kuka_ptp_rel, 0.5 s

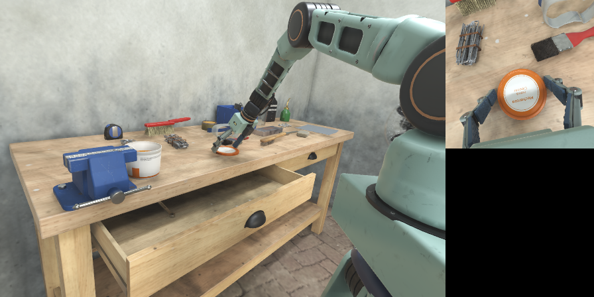R joints 75 67 -5 61 47 31 -67, 276 -736 898, 40 -39 -83, -71 -71 -1, 117. Torso joints 432. Camera 299 264 1195, -1 -96 -29, -100 -1 9

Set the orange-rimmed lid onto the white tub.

PTP_REL {A1 -4.71, A2 -11.22, A3 1.01, A4 12.93, A5 0.42, A6 -1.20, A7 -2.56}
GRIP(111.5)
